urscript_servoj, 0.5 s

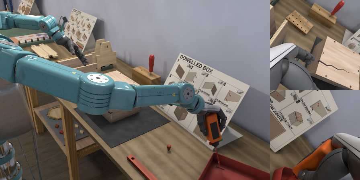R joints 70 69 -77 56 64 -32 10, 551 -674 161, 10 -31 -94, 96 -22 18, 34, tips 27 22 124, 21 72 125, 4 69 124. L joints 81 45 -82 115 72 -52 127, 461 27 254, -10 -89 -44, -71 -24 66, 96, tips 15 12 123, 21 -106 124, 4 -106 125. Torso joints 401. Base. Camera -186 -1031 739, 61 63 -48, 72 -69 1
servoj([1.2238, 1.2005, -1.3436, 0.9725, 1.1229, -0.5528, 0.1731]) # right
rq_move(165) # right
set_thumb([0.027, 0.022, 0.124]) # right
set_index([0.021, 0.072, 0.125]) # right
set_middle([0.004, 0.069, 0.124]) # right
servoj([1.4060, 0.7829, -1.4298, 2.0095, 1.2602, -0.9053, 2.2161]) # left
rq_move(0) # left
set_thumb([0.015, 0.012, 0.123]) # left
set_index([0.021, -0.106, 0.124]) # left
set_middle([0.004, -0.106, 0.125]) # left
set_torso([0.401])
set_base([0.000, 0.000, 0.0000])

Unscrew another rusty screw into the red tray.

servoj([1.2721, 1.2368, -1.3219, 1.0532, 1.0962, -0.6406, 0.1900]) # right
rq_move(205) # right
set_thumb([0.025, 0.058, 0.111]) # right
set_index([0.020, 0.047, 0.117]) # right
set_middle([0.005, 0.060, 0.120]) # right
servoj([1.4054, 0.7846, -1.4298, 2.0115, 1.2595, -0.9047, 2.2164]) # left
set_thumb([0.016, 0.012, 0.124]) # left
set_middle([0.004, -0.107, 0.125]) # left
